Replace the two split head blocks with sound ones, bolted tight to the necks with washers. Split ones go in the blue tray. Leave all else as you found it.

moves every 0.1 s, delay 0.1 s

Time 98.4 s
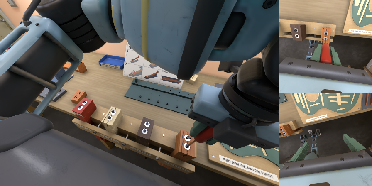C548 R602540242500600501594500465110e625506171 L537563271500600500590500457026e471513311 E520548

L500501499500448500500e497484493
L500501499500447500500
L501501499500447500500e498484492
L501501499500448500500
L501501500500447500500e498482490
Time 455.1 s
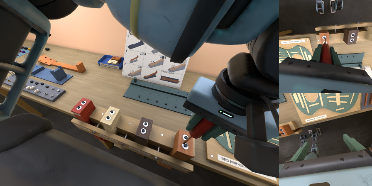C548 R602540242500600501594500465110e625506171 L536562274500600500422500562026e465496304 E520548

L501500500500549500500
L501501500499549500500e503517509
L500501499499549500500
L500500499500550500500
L500500499500550500500e503515507
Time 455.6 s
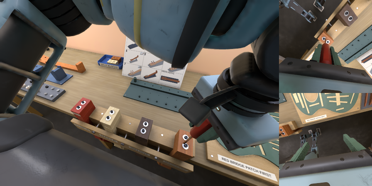C548 R602540242500600501594500465110e625506171 L536562274500600500495500600026e467504309 E520548

L500501499499550500500
L500501499499550500500
L500501499499549500500e503512504
L499501499499549500500
L499501499500550500500
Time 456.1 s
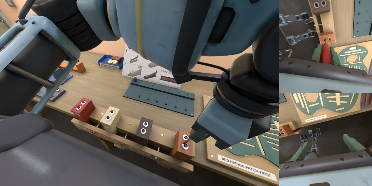C548 R602540242500600501594500465110e625506171 L536562273500600500577500563026e469513312 E520548

L499501499500550500500
L499501500499547500500e502511503
L500501500499529500500
L500501500500510500500
hold
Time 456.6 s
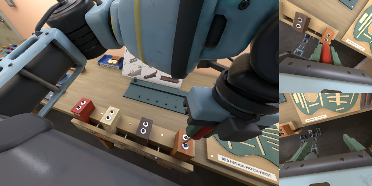C548 R602540242500600501594500465110e625506171 L535562273500600500599500488026e470519314 E520548

hold
L500501500499523500500
L499500500499546500500
L499500500500554500500
L499501501500555500500e503512502
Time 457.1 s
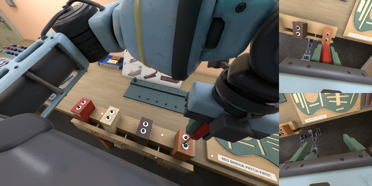C548 R602540242500600501594500465110e625506171 L535562273500600500589500455026e471522314 E520548

L500501501500556501500
L500501501499556501500
L500501501499555500500e503512501
L500501501499552500500
L500501501500533500500
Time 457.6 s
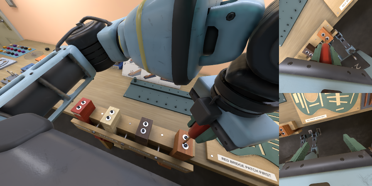C548 R602540242500600501594500465110e625506171 L535562274500600500506500400026e473529315 E520548

hold
hold
L500501500500500500500
hold
L500500500500499500500e497496501
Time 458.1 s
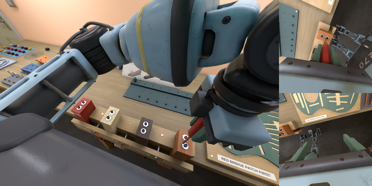C548 R602541242500600501594500465110e625506171 L535562274500600500477500403026e474531315 E520548

L500497500500494500500e497487499
L500495500500487500500e493476499
L500495499501472500500e489465496
L500498499501458500500e491472496
L500499499500451499500e493482497
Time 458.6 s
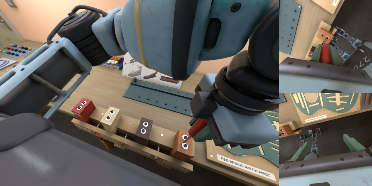C548 R602541242500600501594500465110e625506171 L535561274500600500499500400026e471521314 E520548

L500499499500450499500
L500500499500450500500e496485496
L501500499500450500500
L501499499500449500500
L501500500500449500500e496484494
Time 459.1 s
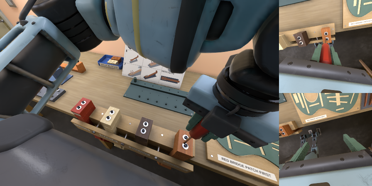C548 R602540242500600501594500465110e625506171 L535561273500600500580500439026e468512312 E520548

L501499500500449500500e498488495
L501499499501449500500
L501500500501449500500
L501500500500450500500e497484492
L501499500500449500500
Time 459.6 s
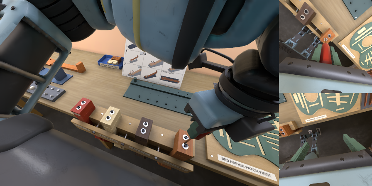C548 R602540242500600501594500465110e625506171 L536561273500600500595500530026e467506310 E520548

L501499500500449500500
L500499500500449500500e497482490
L500500500500449500500
L500500500501450500500e498488492
L500500501501449500500e499493495
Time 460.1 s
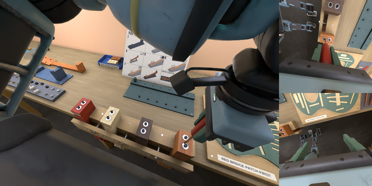C548 R602540242500600501594500465110e625506171 L536561274500600500531500595026e465497305 E520548

L500499501500450499500e498495497
L500499501500449499500e499501501
L500500501500449500500
L500500501500452500500e500500500
L500501500500470500500e501504503
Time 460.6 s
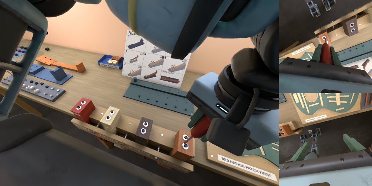C548 R602540242500600501594500465110e625506171 L536561274500600500440500580026e465494303 E520548

L499504500
L500504500500499500500
L500504500
hold
hold
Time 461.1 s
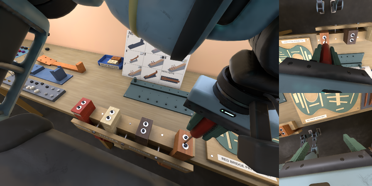C548 R602540242500600501594500465110e625506171 L536561274500600500421500562026e465496304 E520548

L500501500
L500499500
L500498501
hold
L500502500
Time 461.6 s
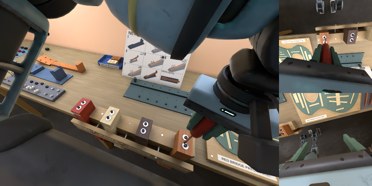C548 R602540242500600501594500465110e625506171 L536561274500600500421500562026e465496304 E520548

L500505500
hold
L500501500
hold
hold
L500500500500520500500
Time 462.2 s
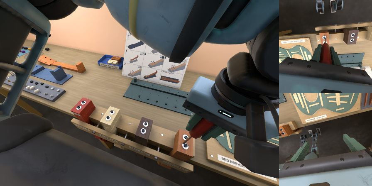C548 R602540242500600501594500465110e625506171 L536562274500600500421500562026e465496304 E520548

L500500500500541500500
L501500500500549500500e504516509
L501501499500550500500
L500501499500550500500
L500501499499550500500e504516507
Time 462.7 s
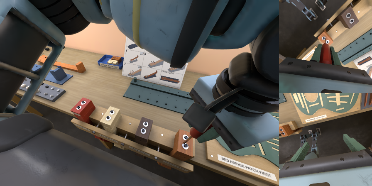C548 R602540242500600501594500465110e625506171 L536562274500600500486500599026e466503308 E520548

L500501499499550501500
L500501499500550500500
L500501499500550500500e503515506
L499501499499550500500
L499501499499550500500e504514504
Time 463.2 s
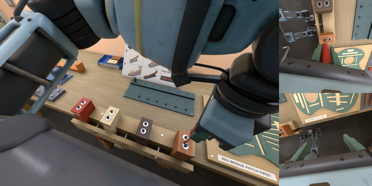C548 R602540242500600501594500465110e625506171 L536562274500600500572500570026e468511312 E520548

L499501500500549500500
L499501500500549500500
L499501500499547500500e503512503
L500501500500530500500
L500501500
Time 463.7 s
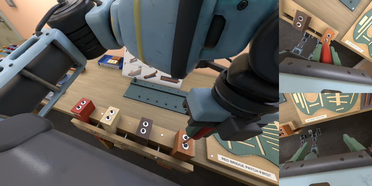C548 R602540242500600501594500465110e625506171 L535562274500600500599500490026e470519314 E520548

L500501500500501500500
hold
L500501500500503500500
L499501500500523500500
L499501500500543501500
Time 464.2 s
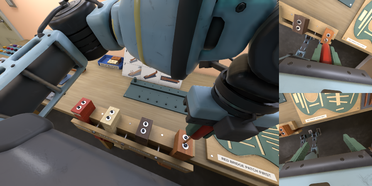C548 R602540242500600501594500465110e625506171 L535562274500600500598500480026e470520314 E520548

L499501500499553501500e503512502
L499501501499555501500
L499501501500556500500
L500501501500555500500e503510501
L500501501499555500500
